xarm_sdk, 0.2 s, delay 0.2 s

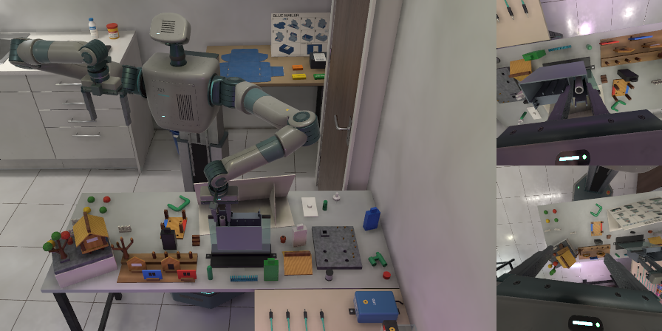R 425 -120 584, 0 0 -100, 0 100 0, 128. L 518 315 276, -19 -5 -98, 26 -97 0, 37. Base. Camera 1633 743 1491, -74 -22 -63, -26 96 -2
right.set_servo_cartesian([425.1, -120.3, 584.3, 179.9, -0.2, 180.0])
right.set_gripper_position(850)
left.set_servo_cartesian([518.3, 315.4, 276.0, -179.8, 11.1, 14.8])
left.set_gripper_position(247)
base.move(0.0, 0.0, 0.0)

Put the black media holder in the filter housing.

right.set_servo_cartesian([424.9, -120.3, 584.4, 179.8, -0.2, 180.0])
left.set_servo_cartesian([518.5, 315.5, 301.1, -179.8, 11.0, 14.8])
